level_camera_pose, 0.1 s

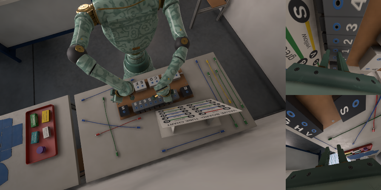R -265 848 283, -59 80 3, -4 1 -100, 24. L 134 916 298, 38 93 4, -9 -1 100, 24. Base. Camera 1801, -7 94 33, 100 7 0
R434712321441580503496501400024 L534729324538593504491499600024 B500500500

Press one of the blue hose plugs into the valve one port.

L534729325 B505493497
